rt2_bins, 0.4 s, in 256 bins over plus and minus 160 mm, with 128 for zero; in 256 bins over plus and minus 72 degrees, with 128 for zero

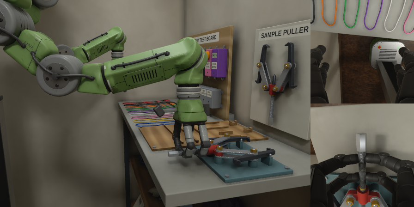R 458 -329 15, -1 -12 -99, 7 99 -12, 5, tips 18 -11 128, 18 11 129, -18 11 129, -18 -11 128. L 393 355 119, 0 0 -100, 0 -100 0, 126, tips 18 74 147, 18 -74 147, -18 -74 147, -18 74 147. Base. Camera 202 -838 259, 30 94 -18, 95 -31 -1

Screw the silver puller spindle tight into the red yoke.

0 129 134 132 210 122 126 255 128 127 129 128 129 129 128 129 129 128 126 128 128 128 128 128 128 128 0 128 128 128 128 128 128 128 128 128 128 128 128 128 128 128
